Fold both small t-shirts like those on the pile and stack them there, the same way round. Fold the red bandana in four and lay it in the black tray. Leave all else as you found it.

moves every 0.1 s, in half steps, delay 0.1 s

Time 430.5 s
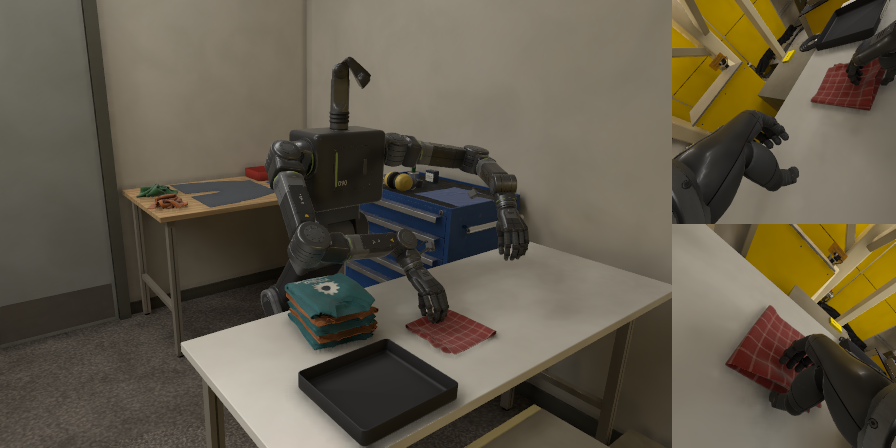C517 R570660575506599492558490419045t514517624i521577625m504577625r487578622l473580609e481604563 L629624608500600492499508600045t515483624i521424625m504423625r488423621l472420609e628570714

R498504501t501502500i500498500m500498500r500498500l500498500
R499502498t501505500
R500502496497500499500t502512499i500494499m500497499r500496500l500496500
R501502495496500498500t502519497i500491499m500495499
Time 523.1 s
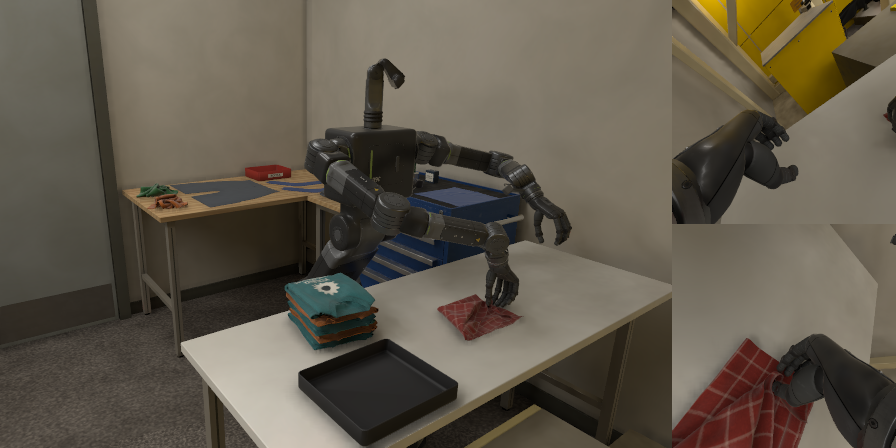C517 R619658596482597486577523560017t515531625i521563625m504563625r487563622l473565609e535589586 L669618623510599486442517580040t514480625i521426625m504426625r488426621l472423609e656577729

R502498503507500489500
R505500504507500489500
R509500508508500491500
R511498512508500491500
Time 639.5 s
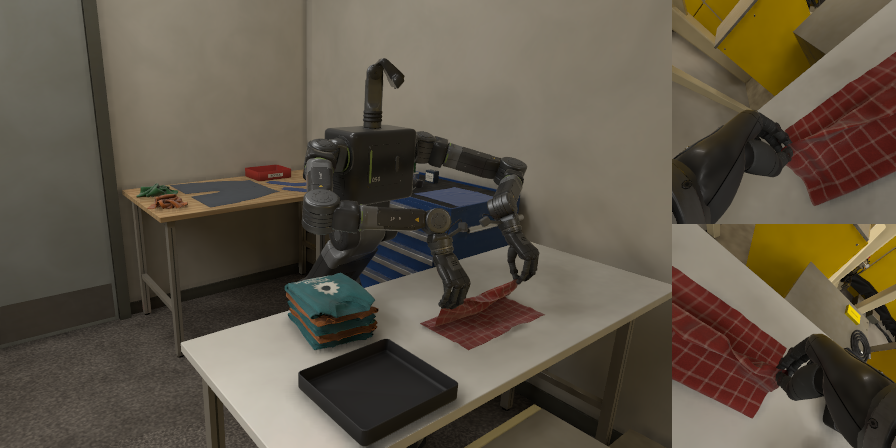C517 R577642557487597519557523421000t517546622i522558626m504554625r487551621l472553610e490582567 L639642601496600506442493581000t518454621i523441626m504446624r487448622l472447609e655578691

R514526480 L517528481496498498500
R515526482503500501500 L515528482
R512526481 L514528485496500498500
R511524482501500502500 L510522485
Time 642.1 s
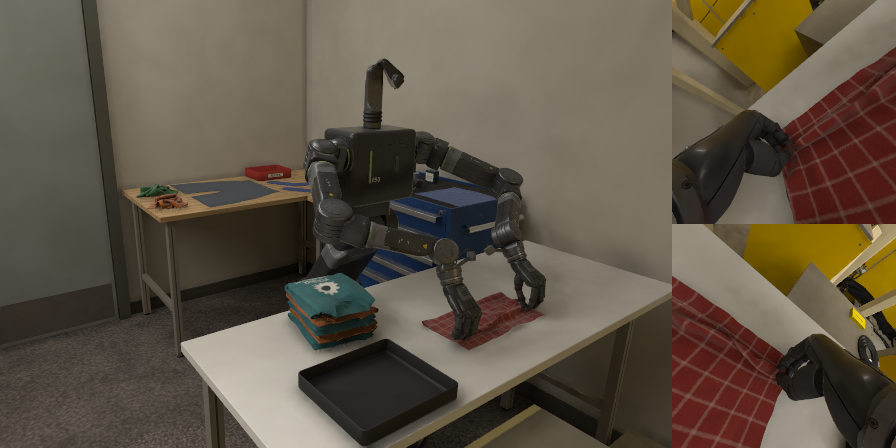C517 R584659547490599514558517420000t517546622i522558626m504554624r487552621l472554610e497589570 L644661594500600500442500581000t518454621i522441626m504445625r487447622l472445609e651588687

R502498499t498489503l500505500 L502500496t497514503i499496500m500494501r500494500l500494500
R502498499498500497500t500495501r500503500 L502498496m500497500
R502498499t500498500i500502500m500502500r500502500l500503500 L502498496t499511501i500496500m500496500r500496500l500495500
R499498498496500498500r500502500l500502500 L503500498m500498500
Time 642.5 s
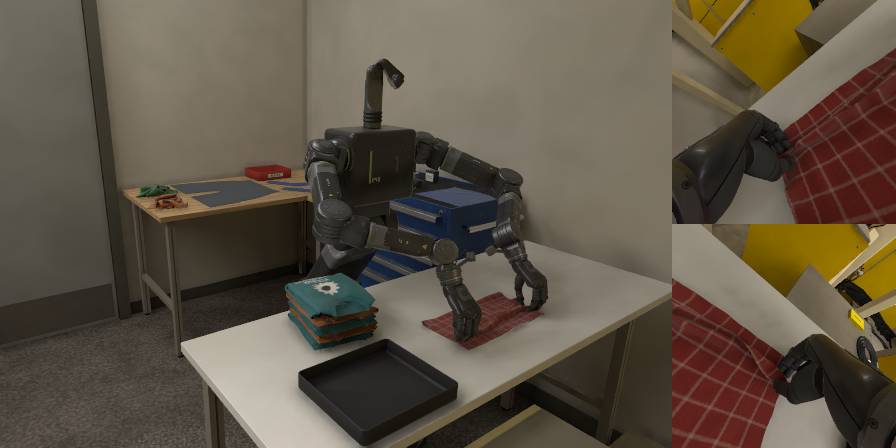C517 R584659547492599512558514420011t515533625i521559626m504559625r487559621l472561609e496590570 L645661593500600500442500581015t514468625i520439625m504439625r487438622l472437609e651588686

R501498497t500498500i500503500m500502500r500503500l500503500 L503500498t500509499i500496500m500496500r500496500l500495500
R502498499497500499500t500499500r500502500l500502500 L502500496
R502500499497500499500t500497500i500503500m500503500r500503500l500503500 L502500496t500508499i500496500m500496500r500496500l501496500
R502498499496500498500t500498500i500501500m500502500r500501500l500501500 L501498497t500507500i500496500m500496500r500495500l500496500
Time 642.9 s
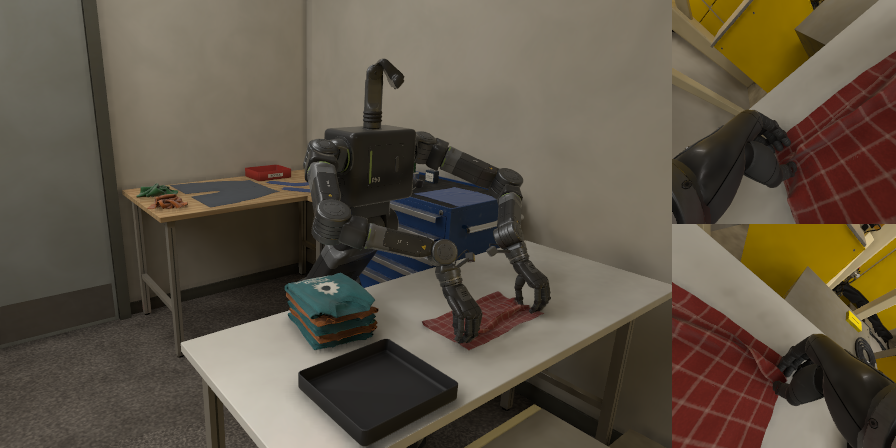C517 R584659546493599510558513420014t515532625i521561626m504561625r487562621l473564609e496590570 L645661592500600500442500581026t514476624i521435625m504435625r487434622l472432609e651588686

Rt500497500i500503500m500503500r500503500l500503500 L501498497t501506500i501494500m500495500l500496500
R500498500498500497500i500502500r500501500l500502500 L502498496t501506501i501492501m500493501r500495500l500495500
R502498499t500497500i500503500m500503500r500503500l500503500 L502498496i500493501m500495501
R501498497497500499500t500499500m500501500 L502498496t501504500i500492500m500495500r500495500l500495500
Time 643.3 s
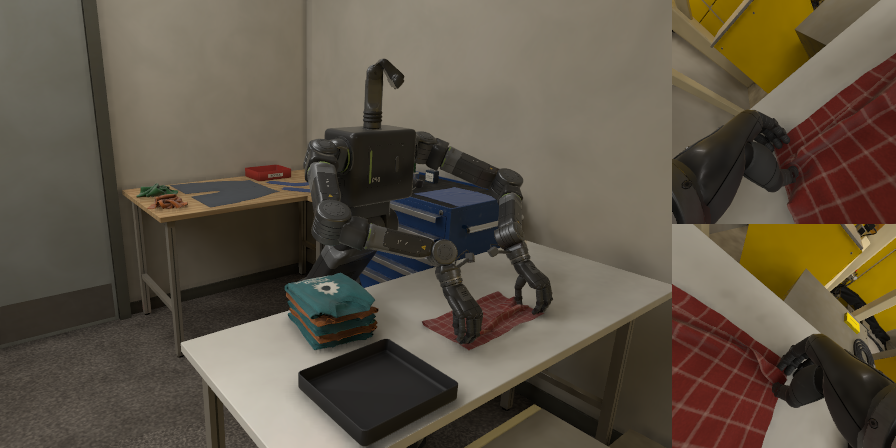C517 R585659546494599508559510420020t515529625i521564626m504564625r487565621l473567609e496590570 L646661592500600500442500581038t515483624i521429625m504429625r487429622l472427609e651588685

R501498497497500499500t500497500i500503500m500503500r500503500l500503500 L502498496i500493500m500496500l500497500
R501500497496500498500t500498500i500501500m500501500l500501500 L502498496t500503500i500493500m500494500r500496500l500496500
Rt500496500i500503500m500503500r500503500l500503500 L502498496t500501500i500495500m500496500
R502498499496500498500 L502498496t500498501
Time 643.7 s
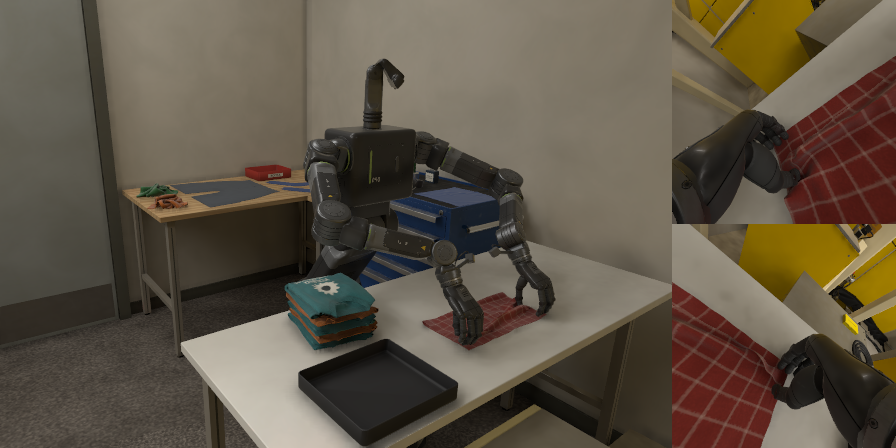C517 R586659545495600506559508420026t514526625i521567626m504567625r487568621l473570609e496591570 L647661590500600500442500581051t515487624i521420625m504423625r487423622l472421609e650588684

R507498492496500498500 L502492499t500496500i500499500r501501500l500501500
R512498481495500496500 L500488500t500488499i500506500m500503500r501504500l500504500
R518494471493500495500 L500482500499500498500t501480497i499512499m500506499r500504500
R519490468493500495500t501499500i500501500m500501500r500501500l500501500 L500480500t501478495i499514498m500508498r500503500l500503500
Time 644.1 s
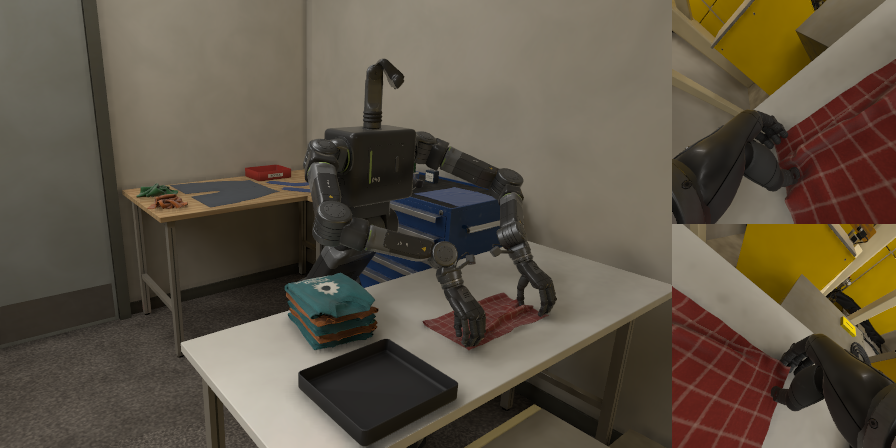C517 R587659542497600504559505419030t514524625i521569626m504569625r487570621l473572609e498591571 L647660590500600500442500581041t515479624i521422625m504423625r488425622l472423609e651587684

R515484473493500495500 L500476500499500498500t499508501i500498500m500498500r500496500l500496500
R510480481495498496500i500501500m500502500r500501500l500502500 L498474501499500498500t499515503i501494501m500496501r500497500l500497500
R504478486495496496500t500498500i500502500m500502500r500502500l500502500 L498474501497502499500t499517503i501492501m500495501r500496500l500496500
R500476488496494498500 L498472501497504499500t500506500i500498500m500499500r500499500l500499500
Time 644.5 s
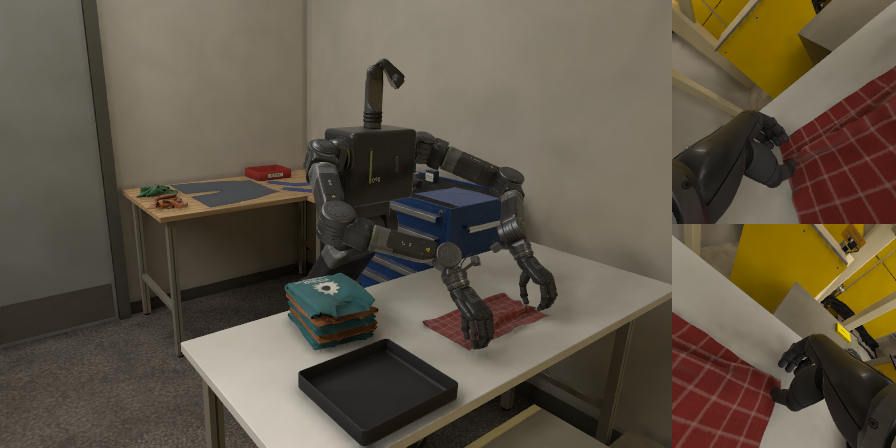C517 R590657537500600500559500420032t515523625i521570626m504570625r487571621l473573609e499591571 L647656590501600499442501581038t515477624i521425625m504424625r488424622l472422610e651586685

R500474493496494498500t500497500i500503500m500503500r500503500l500502500 L498472501499506498500t500503500i500498500m500499500r500498500l500498500
R500472496498492497500t500499500i500501500m500502500r500501500 L498472501499506498500t500502500m500499500
R499472498499492498500t500497500i500503500m500503500r500503500l500503500 L498474501497506499500
R496470500499490498500t500498500i500501500m500501500r500501500l500502500e491480492 L498474501497506499500i500499500m500499500r500499500
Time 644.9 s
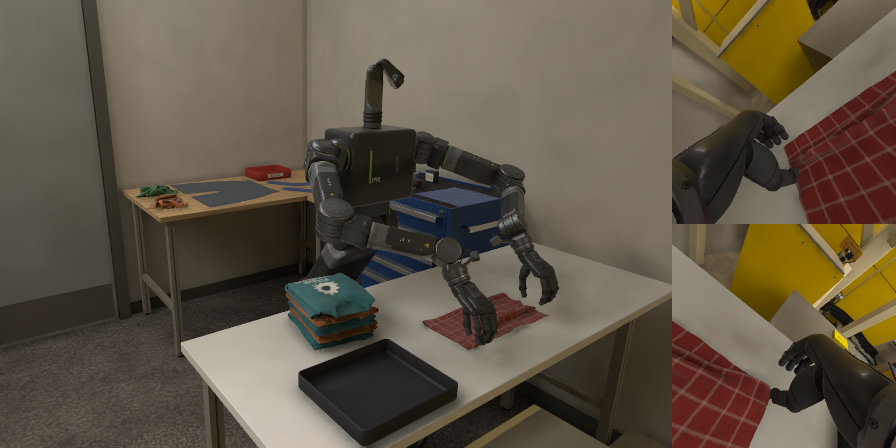C517 R591653535502600498563497422037t515521625i521573626m504573626r487574621l472575609e498589570 L647651590502600498444503583047t515484624i521422625m504423625r488422622l472419610e652584686

R495466503497486499500t500497500i500503500m500503500r500503500l500503500 L498472501
R493464504497484499500i500501500m500501500r500501500 L498474504499504498500t500501500m500499500l500499500
R491464505499484498500t500497500i500503500m500503500r500503500l500503500 L498476504499506498500e506484503
R491462505499486498500t500498500i500501500m500501500r500502500l500501500 L498478504
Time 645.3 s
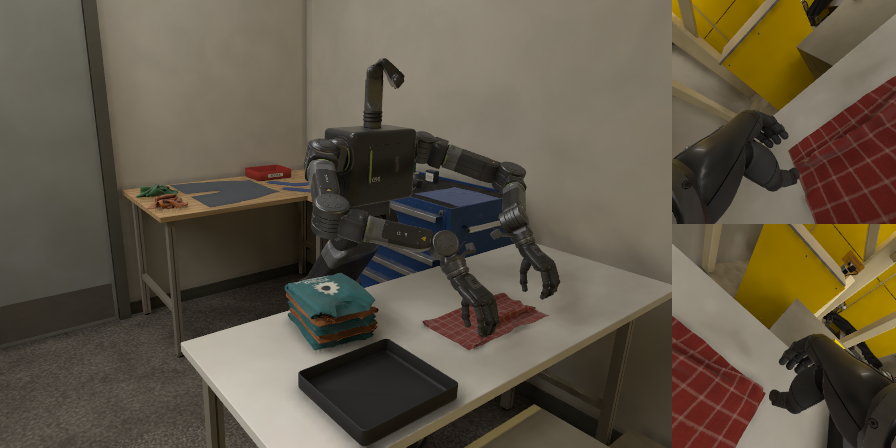C517 R590646535503600497570496429043t515518625i521576626m504576626r487576621l472579609e494584568 L647646590503600496448504585049t515485624i521421625m504421625r488421622l472419610e654581688

R490466506499488498500t500498500i500502500m500502500r500503500l500502500 L498480501498504501500
R491470508500488500500 L497484502
R494480506r500501500 L499488503500502500500
L499494503
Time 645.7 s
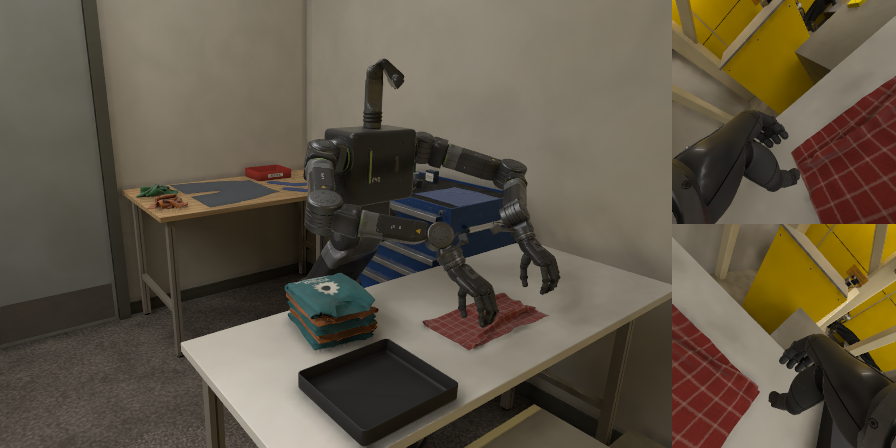C517 R589640536504600497576495436047t515516625i521578626m504578626r487579621l472581609e490581567 L647643590502600496450505586049t515485624i521421625m504421625r488421622l472418610e655579689

hold
hold
hold
R499498503499494498500 L492494502499506498500r500499500
R499498503499488498500t500499500i500501500m500501500 L489492504499512498500
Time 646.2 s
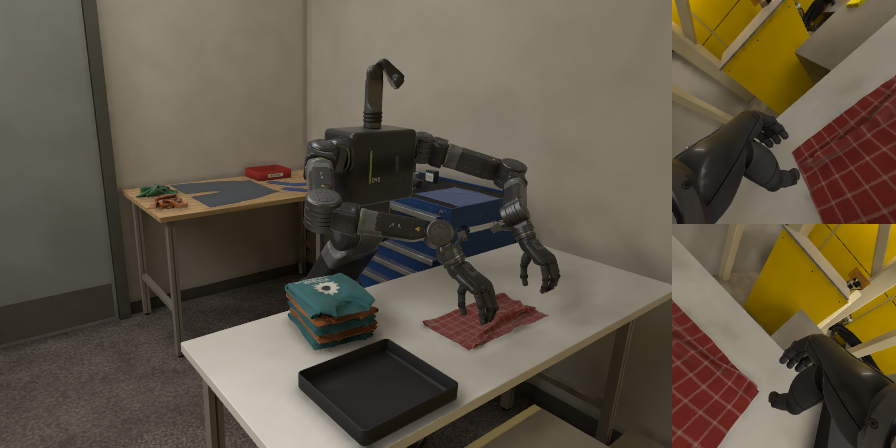C517 R589639536504600497577495436047t515516625i521578626m504578626r487579621l472581609e490581567 L647643590502600496450505587049t515485624i521421625m504421625r488421622l472418610e655579689

R498498501500484500500 L484490504500516500500
R498498501500484500500r500501500l500501500 L482492505501516502500i500499500m500499500
R498498501500482500500 L480492505500518500500
R499498503500480500500t500499500i500501500m500501500l500501500 L480492505500520500500
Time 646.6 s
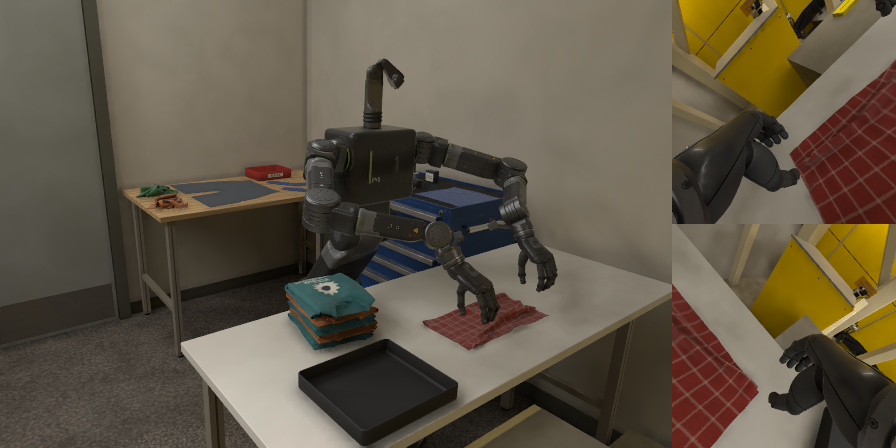C517 R589639536505600497583495444049t515515625i521579626m504579626r487579621l472581609e489581566 L644641591502600496460505591050t515486624i521421625m504421625r488420622l472418610e655578690

R499498503500478500500 L479490503500522500500
R499498503500476500500t500499500i500501500r500501500l500501500 L477490504501522502500t500501500l500499500
R499500503500476500500e502492499 L474490503500522500500
R500498504500476500500t500499500i500501500m500501500l500501500 L474492503500524500500
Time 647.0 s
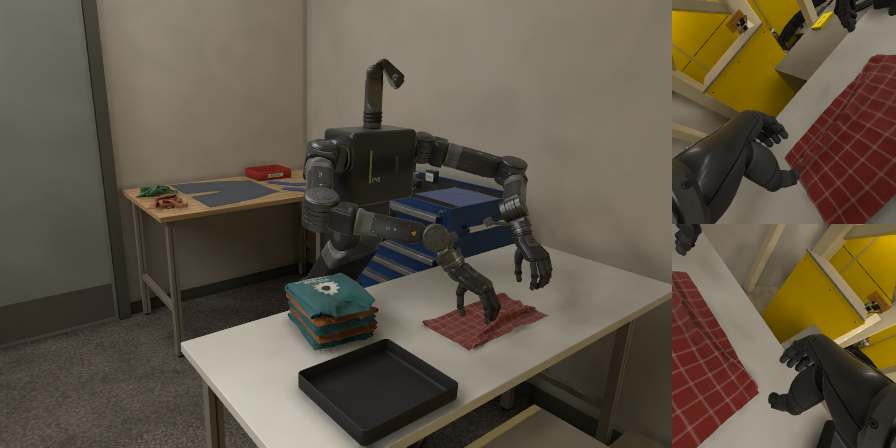C517 R589640537505600498591495458050t514514625i521579626m504580626r487580621l472582609e489580566 L640640591501600496474504596051t515486624i521420625m504420625r488420622l472418610e656576691

R500498504500474500500 L471492503500526500500
R499498505499472498500t501498500i500501500r500501500l500501500 L471494503503526501500r500499500
R499500505499472498500 L469492502503526501500
R499500505500472500500i500501500m500501500r500501500 L468494500500526500500e500484488
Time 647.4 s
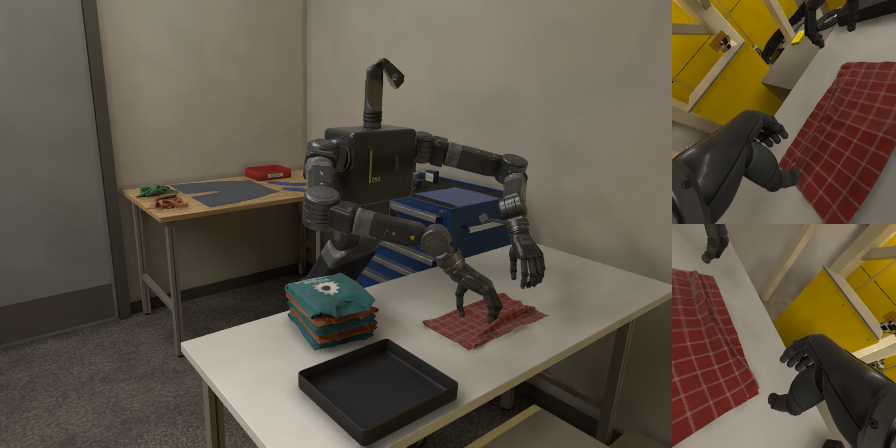C517 R589640537505600498597494475052t515513625i521580626m504581626r487581621l472583609e489580566 L634639591501600496491504600051t515486624i521420625m504420625r488420622l472418610e656575691

R501500506500472500500 L465496499500526500500e500486488
R500500507500472500500t500499500i500501500m500501500r500501500l500501500 L463496500500528500500t500501500i500499500m500499500l501499500
R500502507500472500500 L462496499501528502500
R499500505500472500500i500501500m500501500r500501500 L462498499502528499500i500499500r500499500
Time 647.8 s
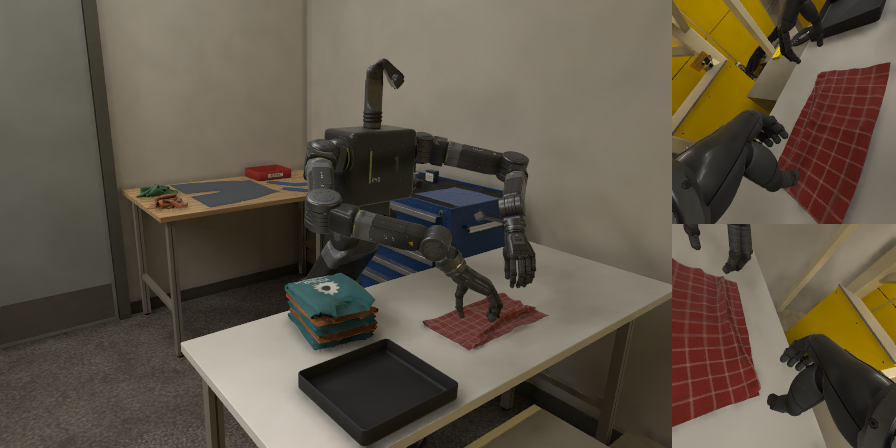C517 R589640538506600500600494494054t515512625i521581626m504581626r487582621l472584609e492582567 L628638591500600496510503599052t515487624i521420625m504420625r488419622l472417610e656572689

R500502507500470500500 L461500500502528499500
R500502507500470500500t500499500i500501500m500501500r500501500l500501500 L461500500502530499500i500499500m500499500
R500504507500472500500 L460500498500530500500
R500504507500472500500t500499500i500501500m500501500r500501500 L459500496500530500500t500501500l500499500
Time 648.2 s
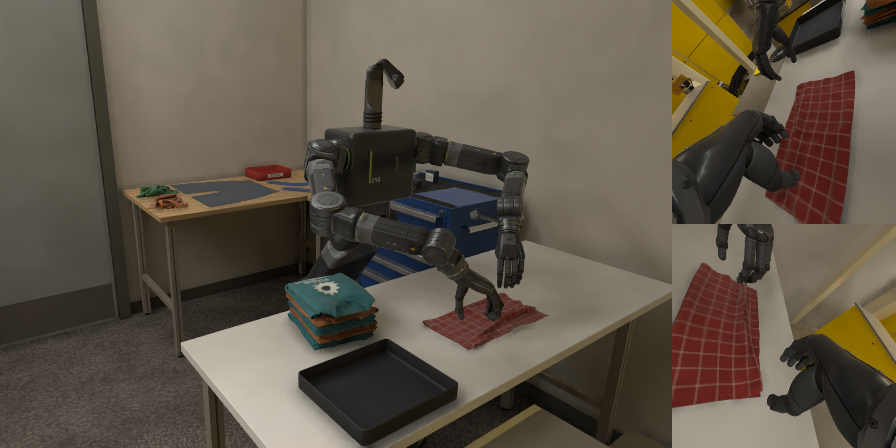C517 R589641539505600501599494514056t515511625i521582626m504582626r487583621l472585609e495584568 L620639591500600498529502596053t515487624i521419625m504419625r487418622l473417610e655572685

R499506510500472500500 L455502498503530501500
R499506510500474500500t500499500i500501500m500501500r500501500 L454502496503528501500r500499500
R499510510500474500500 L453502495502528499500
R499512510500474500500t500499500i500501500l500501500 L452502493500528500500i500499500m500499500
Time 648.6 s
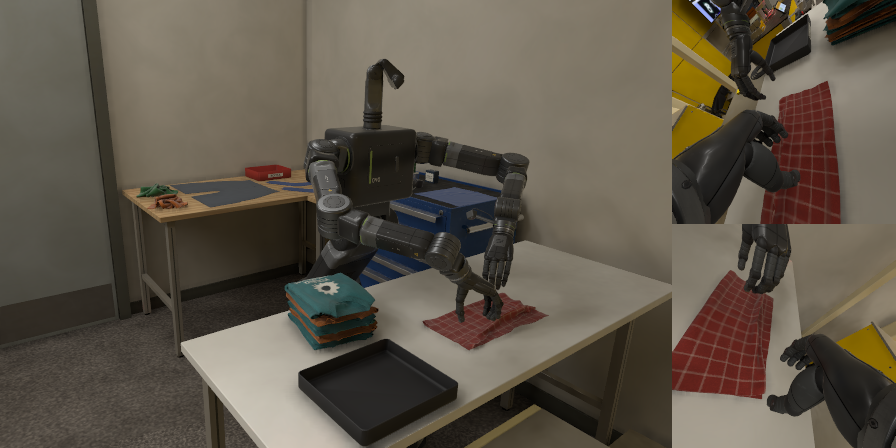C517 R589643541505600502594494532058t515511625i521583626m504583626r487584621l472586609e500586569 L612639589500600499548501588054t515488624i521419625m504419625r487418622l473416610e653573680

R499514510500476500500 L451504491502528499500
R499514510500478500500m500501500r500501500 L452504488502528499500e480506461
R499516510498478501500 L448504486500526500500e477508460
R499518510498478501500 L449504483500524500500e475510461
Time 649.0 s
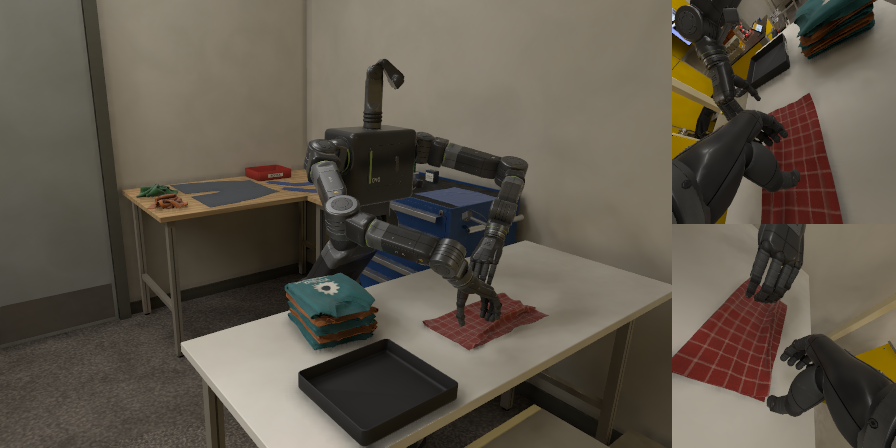C517 R589646543505600503588494548059t515510625i521584626m504584626r487584621l472587609e506587571 L602641587500600500564500577055t515488624i521418625m504418625r487418622l473416610e649575673

R498524508500482500500 L442508480500520500500e470514455
R498530508500488500500 L440510472500516500500e465514451
R500538507500494500500 L435514468500512500500e460514447
R499540505500496500500 L434516466500512500500
